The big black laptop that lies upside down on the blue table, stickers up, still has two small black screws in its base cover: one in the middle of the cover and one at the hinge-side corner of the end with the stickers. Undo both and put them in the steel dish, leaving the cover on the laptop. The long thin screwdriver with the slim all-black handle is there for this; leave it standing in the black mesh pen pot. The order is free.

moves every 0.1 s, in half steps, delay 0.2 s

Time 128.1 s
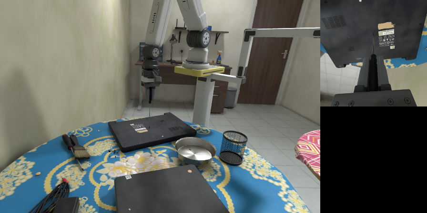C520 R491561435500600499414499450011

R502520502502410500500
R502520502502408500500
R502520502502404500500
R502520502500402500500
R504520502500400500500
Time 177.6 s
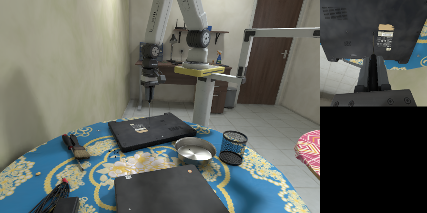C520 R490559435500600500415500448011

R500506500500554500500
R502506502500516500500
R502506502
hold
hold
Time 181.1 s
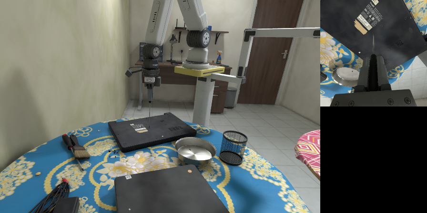C520 R491560435500600500505500600011

R500496498500508500500
R500498498500556500500
R500500498500586500500
R500500498500598500500
R500498498500600500500
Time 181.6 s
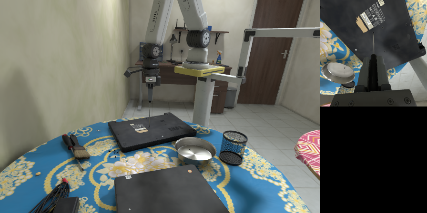C520 R491559435500600500504500600011

R498500498500600500500
R498500498500600500500
R498500500500602500500
R500500500500602500500
R500500500500600500500
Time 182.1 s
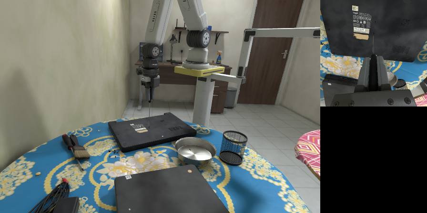C520 R491559434500600500580500560011

R498500500500600500500
R498500500500600500500
R498500500502600500500
R498500500502600500500
R498500500500600500500
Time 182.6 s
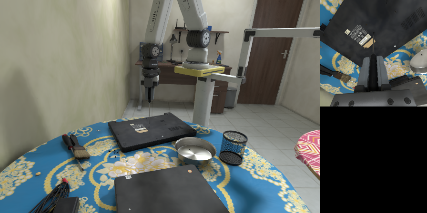C520 R490559434500600500597500474011

R500500502500600500500
R500500502500600500500
R500500502500600500500
R500500502500602500500
R500500502500602500500
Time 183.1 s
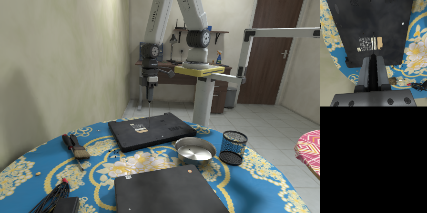C520 R490559434500600500541500409011

R500500502500600500500
R500500500500600500500
R500500500500600500500
R500500502500600500500
R500500502500600500500
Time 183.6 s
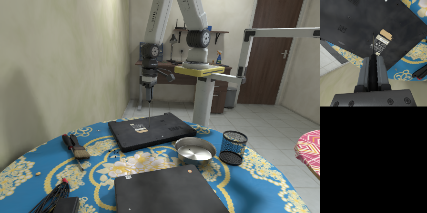C520 R490559435500600500454500411011

R500500500500600500500
R502500500500602500500
R502502500500592500500
R502504502502554500500
R502506502
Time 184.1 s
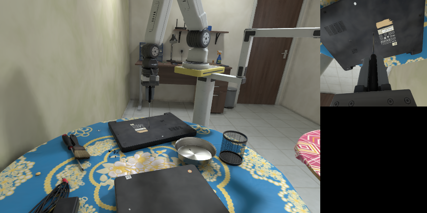C520 R490560435500600500401500488011

R502506502500500500500
hold
hold
R500504502500492500500
R500504500500458500500
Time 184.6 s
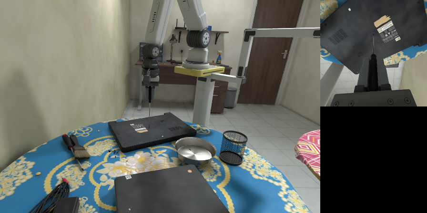C520 R490560435500600500400500496011

R500506500502424500500
R500506500502404500500
R500506500500398500500
R500506500500398500500
R500506500500398500500
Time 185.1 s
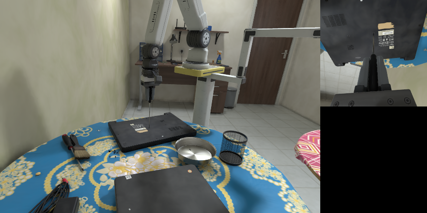C520 R490560435500600500421500439011

R500506500500398500500
R500506500500398500500
R500506500500398500500
R500506500500398500500
R500506500500398500500
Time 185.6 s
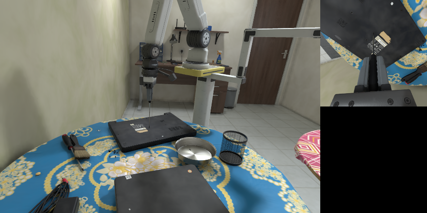C520 R490560435500600500489500401011

R500506498500398500500
R502506498500396500500
R502506500500396500500
R502506500500398500500
R502506500500398500500
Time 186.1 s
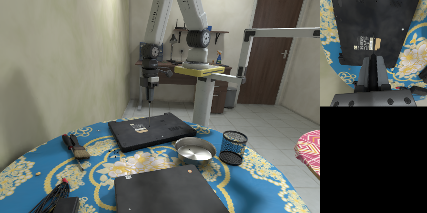C520 R490560434500600500571500429011

R502506500500398500500
R502506502500398500500
R502506502500398500500
R502506502500398500500
R502506502500398500500
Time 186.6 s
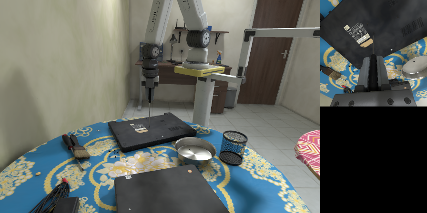C520 R490560434500600500600500510011

R502506502500398500500
R502506502500396500500
R502506502500396500500
R502506502500398500500
R502506502500398500500
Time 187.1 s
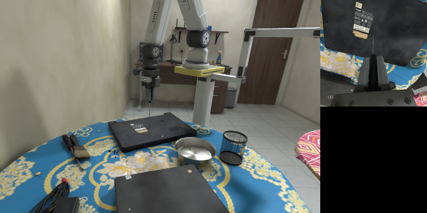C520 R491560434500600500555500584011

R502506504500398500500
R500504502500418500500
R500498500500456500500
R500496500500508500500
R500496498500556500500
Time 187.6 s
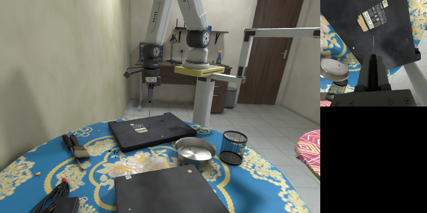C520 R491560435500600500478500598011

R500498498500588500500
R500500498500598500500
R500500498500600500500
R498500498500600500500
R498500498500600500500
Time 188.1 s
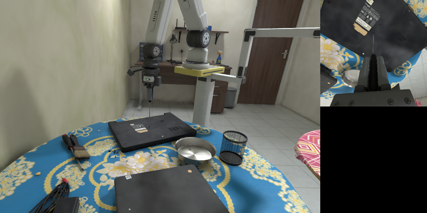C520 R491559434500600500538500592011

R498500500500600500500
R500500500500600500500
R500500500500600500500
R498500498500600500500
R498500500500602500500
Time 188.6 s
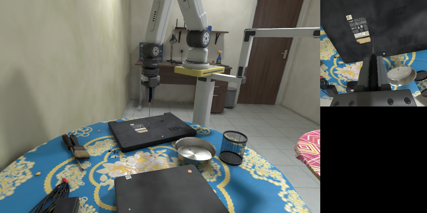C520 R491559434500600500598500519011

R498500500500602500500
R500500502500600500500
R498500500500600500500
R498500500500600500500
R498500500500600500500
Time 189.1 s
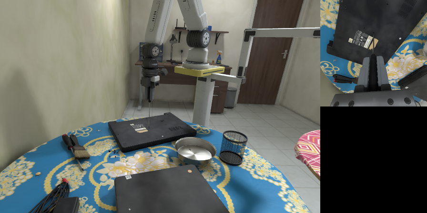C520 R490559434500600500576500435011

R500500502500600500500
R500500502500600500500
R500500502500600500500
R500500502500600500500
R500500502500602500500
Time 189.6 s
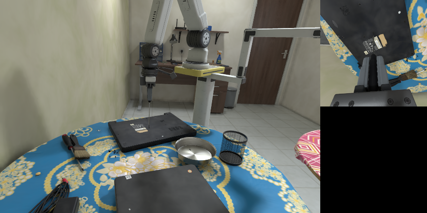C520 R490559434500600500506500400011

R500500502500602500500
R500500502500600500500
R502500502500600500500
R502500500500600500500
R502500500500602500500
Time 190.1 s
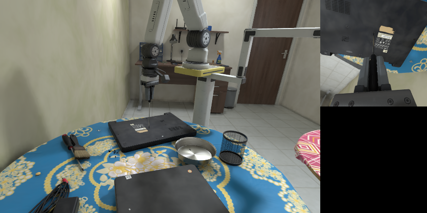C520 R490559435500600500420500440011

R500502500500592500500
R502504502500554500500
R502506502500516500500
hold
hold
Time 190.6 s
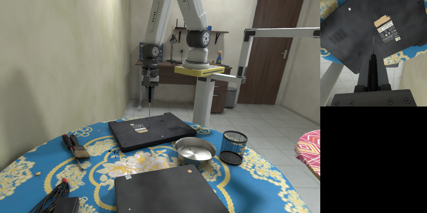C520 R490560435500600500400500496011

R500504500500458500500
R500504500500418500500
R500504500500398500500
R500504500500396500500
R500504500500396500500
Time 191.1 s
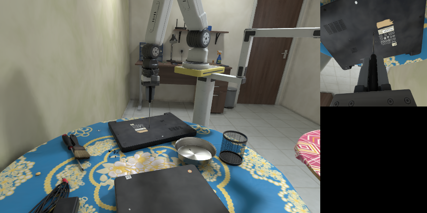C520 R490560435500600500412500453011

R500504500500396500500
R500504498500396500500
R500504498502396500500
R500504498502396500500
R500504500500396498500
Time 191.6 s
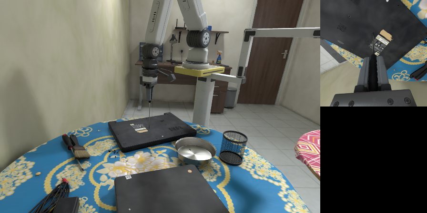C520 R490560435500600500474500403011

R500504500500396498500
R502504500500396500500
R504506500500396500500
R502506500500396500500
R502506500500396500500
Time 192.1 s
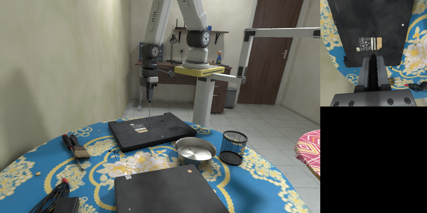C520 R490560434500600500560500420011

R502506500500396500500
R504506502500396500500
R504506502500396500500
R504506502500396500500
R502506502502396500500
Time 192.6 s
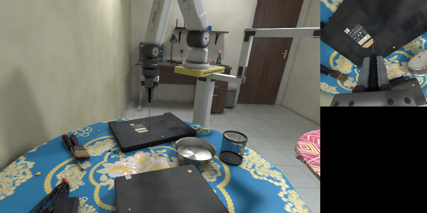C520 R490560434500600500600500497011

R502506502502396500500
R502506502500396500500
R502506502500396500500
R502506502500396500500
R502506502500396500500
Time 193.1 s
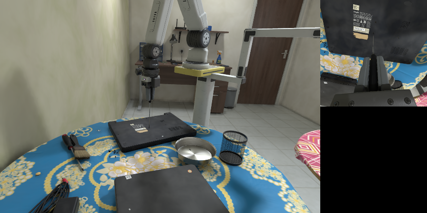C520 R491560434500600500557500582011

R502506504500396500500
R500506504500396500500
R500504502502414500500
R500504500502452500500
R500500500
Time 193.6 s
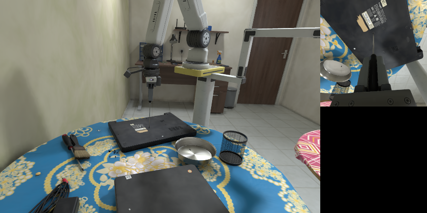C520 R491560435500600499480501598011

R500496500
R498490500500498500500
R500484500
R504482496
R511480489
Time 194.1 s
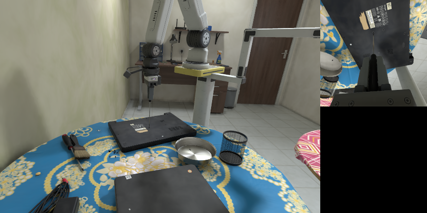C520 R491558435500600500467500594011

R514482484
R516486484
R515492488
R507496493
hold
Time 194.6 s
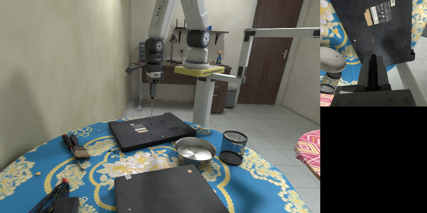C520 R494554432500600500467500594011

hold
hold
R518498486500496498500
R539496469502490498500
R559494453502486500500
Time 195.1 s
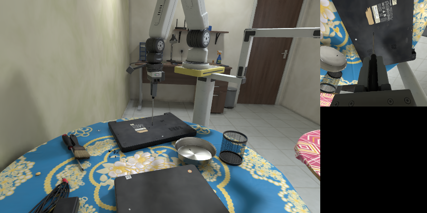C520 R495554431500600500467500594011

R570492445502482500500
R578492440500482498500
R577492438500482498500
R577492438500484500500
R577494438498484500500
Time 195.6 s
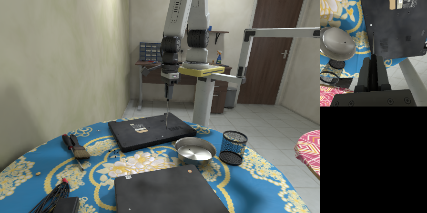C520 R511552418501600501454499589011

R574494441498486500500
R572496443498490500500
R568500446498494500500
R565504450500496498500
R559504453
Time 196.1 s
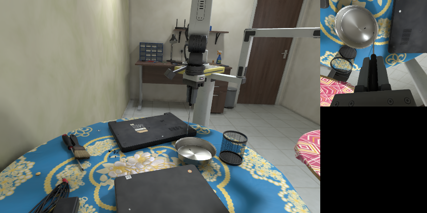C520 R533551401500600500443500582011

R555506455
R546506462
R533504474
R516502486498500500500
R505500495
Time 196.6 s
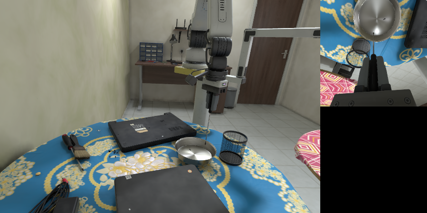C520 R545552391500600500443500582011

hold
hold
hold
R504508500
R508514499
R516518498
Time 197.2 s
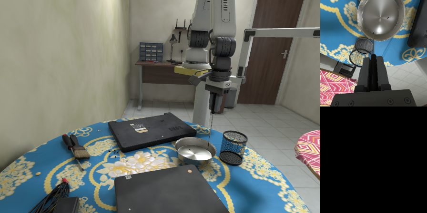C520 R546552390500600500443500582011

R520516498
R524510499
R524502499
R526500499
R524500499
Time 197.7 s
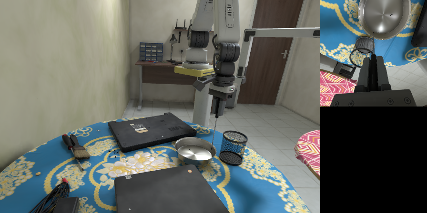C520 R550556390500600500443500582011

R520500500
R514500498
R508500499
hold
hold
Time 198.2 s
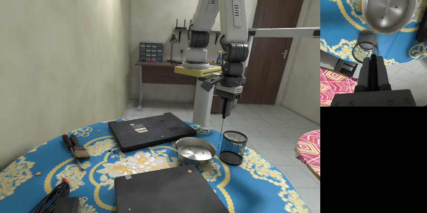C520 R556556389500600500443500582011

hold
R492476499502506498500
R486448500502512496500
R476420499504530483500
R472414501505546471500
R482438504506558463500
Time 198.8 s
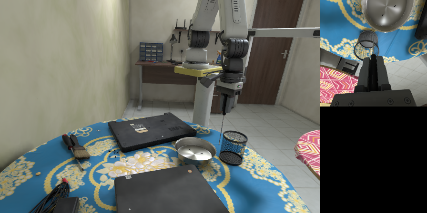C520 R555551389502600500446501584011

R499474508507560459500
R511502511507564459500
R516512512507564461500
R514514512506554469500
R507510507505540477500
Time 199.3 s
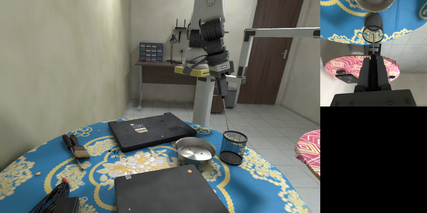C520 R552539391533594497494505600011

R504506504503522488500
hold
hold
hold
R504520500500500500500
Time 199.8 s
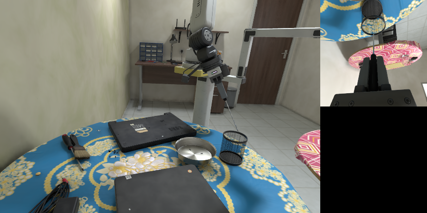C520 R554541393547588488525500597011

R508544499
R512566499502500498500
R514578496
R512582497500500500500
R512576499498500502500
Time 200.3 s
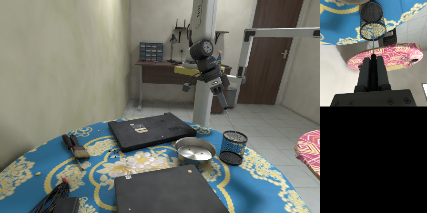C520 R556551392548587489525499597011

R510560499
R508544497
R506530497
R504520500500500500521
R502510500
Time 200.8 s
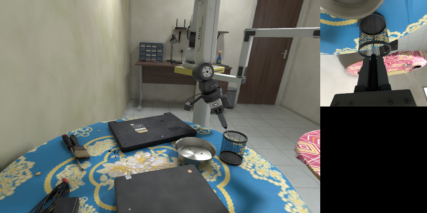C520 R559567392547587488524500597011

hold
hold
hold
hold
hold
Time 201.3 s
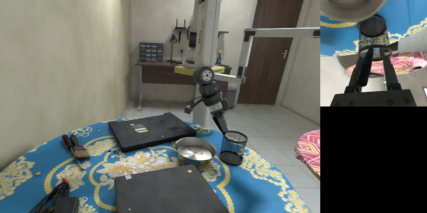C520 R559569392547587488524500597032

hold
R488478503
R475452507500500500536
R463426508
R461412511
R467402508
R477402507
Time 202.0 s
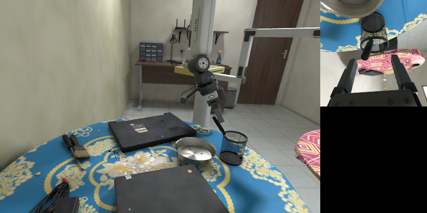C520 R554558393547587488525500597067

R486418504
R490440503
R496468500
hold
R500500500
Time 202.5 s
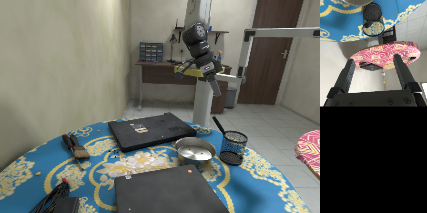C520 R549537394547588488525500597068

hold
hold
hold
hold
hold
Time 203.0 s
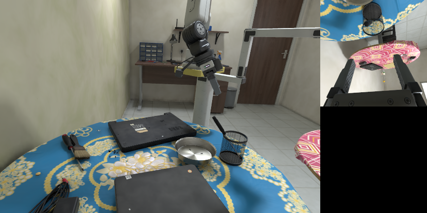C520 R549537394547588488525500597068

hold
hold
hold
hold
hold
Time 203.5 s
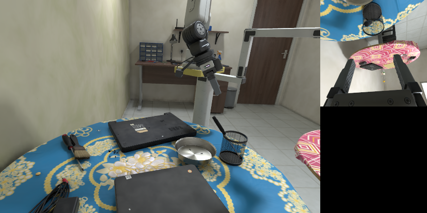C520 R549537394547588488525500597068

done
